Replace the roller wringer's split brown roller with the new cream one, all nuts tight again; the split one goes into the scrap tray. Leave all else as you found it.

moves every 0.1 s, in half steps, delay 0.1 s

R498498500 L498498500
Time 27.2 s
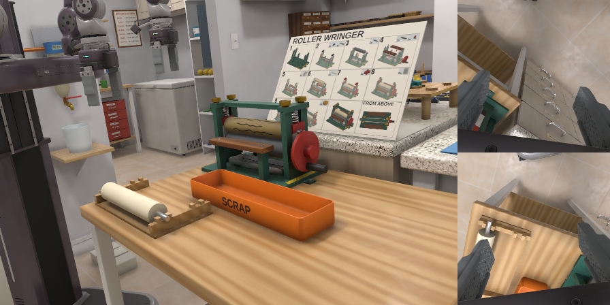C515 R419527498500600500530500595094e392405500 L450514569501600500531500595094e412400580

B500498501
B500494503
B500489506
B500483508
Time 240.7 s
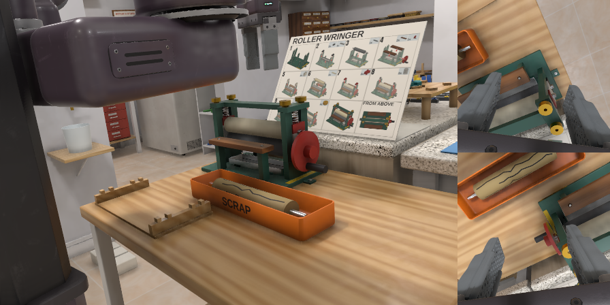C515 R518514449500600500462500593070e504403406 L469512505500600500492500600070e443405465

hold
hold
hold
hold
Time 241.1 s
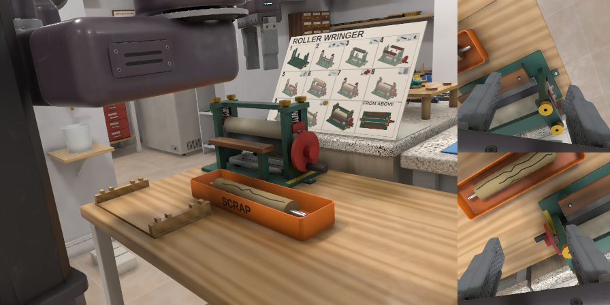C515 R518514449500600500462500593070e504403406 L469512505500600500492500600070e443405465

done
